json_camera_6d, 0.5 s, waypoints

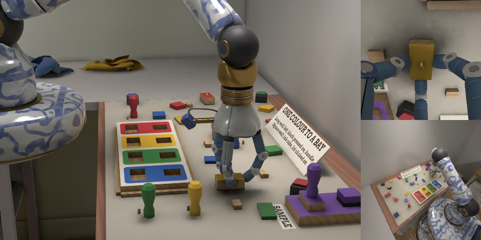R 104 107 1081, 1 95 32, 40 -30 87, 29, tips 0 -22 146, 20 12 146, -19 11 145. Base. Camera 507, 0 -94 -33
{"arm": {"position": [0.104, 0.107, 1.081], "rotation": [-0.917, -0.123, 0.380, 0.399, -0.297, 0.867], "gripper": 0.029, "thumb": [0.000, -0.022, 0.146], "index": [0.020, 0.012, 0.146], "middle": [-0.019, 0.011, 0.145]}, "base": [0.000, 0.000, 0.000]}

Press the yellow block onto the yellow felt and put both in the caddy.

{"arm": {"position": [0.064, 0.024, 1.234], "rotation": [-0.541, -0.270, 0.796, 0.841, -0.185, 0.509], "gripper": 0.014, "thumb": [0.000, -0.003, 0.136], "index": [-0.004, -0.003, 0.131], "middle": [0.003, -0.002, 0.132]}, "base": [0.000, 0.000, 0.000]}
